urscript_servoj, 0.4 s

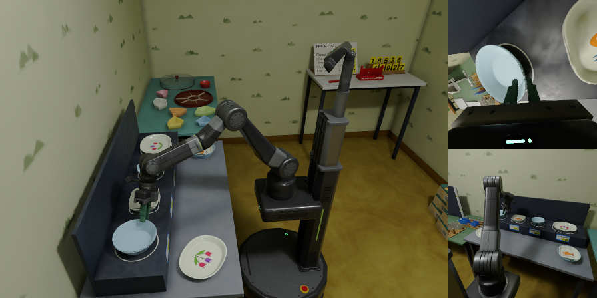R joints -23 48 55 23 60 35, 690 280 161, 16 43 -89, -31 -83 -45, 18. Torso joints 410. Base. Camera 439 1198 1055, -7 -84 -54, -100 8 -1
servoj([-0.3969, 0.8354, 0.9645, 0.3953, 1.0429, 0.6053])
rq_move(213)
set_torso([0.410])
set_base([0.000, 0.000, 0.0000])

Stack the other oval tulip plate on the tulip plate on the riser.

servoj([-0.3850, 0.7978, 0.9613, 0.3905, 1.0848, 0.6107])
